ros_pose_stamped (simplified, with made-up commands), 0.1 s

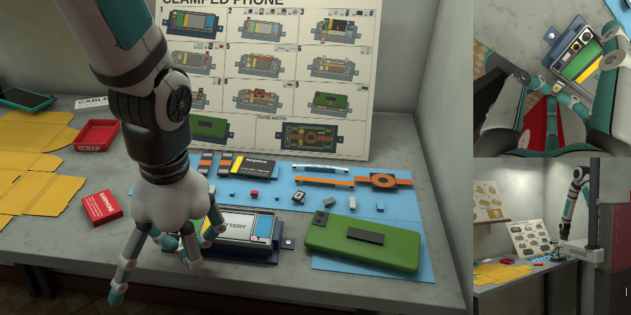R 433 -12 27, 5 1 -100, -1 -100 -1, 12, tips 0 -12 133, 103 -34 137, 9 12 133, -8 11 132, -103 -34 136. Base. Camera 81 -281 485, 74 37 -57, 42 -91 -4
pose: {position: {x: 0.4332, y: -0.0123, z: 0.0274}, orientation: {x: -1.000, y: 0.006, z: -0.026, w: 0.006}}
gripper: {position: 0.0115}
thumb: {thumb_x: 0.0000, thumb_y: -0.0124, thumb_z: 0.1326}
index: {index_x: 0.1034, index_y: -0.0338, index_z: 0.1366}
middle: {middle_x: 0.0085, middle_y: 0.0119, middle_z: 0.1327}
ring: {ring_x: -0.0085, ring_y: 0.0114, ring_z: 0.1324}
little: {little_x: -0.1033, little_y: -0.0338, little_z: 0.1365}
base: {forward: 0.0000, left: 0.0000, turn_left: 0.000}

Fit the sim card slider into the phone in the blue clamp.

pose: {position: {x: 0.4350, y: -0.0122, z: 0.0206}, orientation: {x: -1.000, y: 0.006, z: -0.025, w: 0.006}}
gripper: {position: 0.0084}
thumb: {thumb_x: 0.0000, thumb_y: -0.0112, thumb_z: 0.1318}
index: {index_x: 0.1031, index_y: -0.0336, index_z: 0.1368}
middle: {middle_x: 0.0075, middle_y: 0.0099, middle_z: 0.1310}
ring: {ring_x: -0.0078, ring_y: 0.0107, ring_z: 0.1316}
little: {little_x: -0.1032, little_y: -0.0338, little_z: 0.1365}
